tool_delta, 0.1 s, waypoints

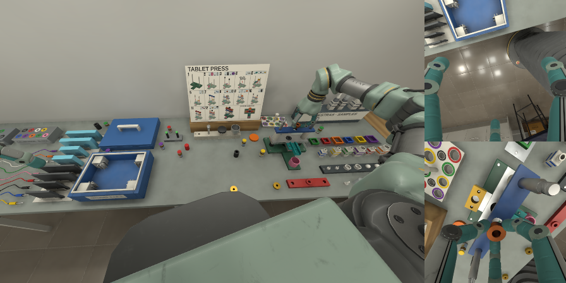R 428 497 512, 1 100 1, 4 1 -100, 23, tips 0 -17 146, 16 11 146, -19 11 146. L -408 230 109, 0 100 0, 95 0 32, 142, tips 0 82 147, 71 -41 147, -71 -41 147. Base. Camera 682, 0 78 63, 100 0 0

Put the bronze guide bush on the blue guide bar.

R502500505500500500486t499509496i487496494m514493493 L501500500 B500501500
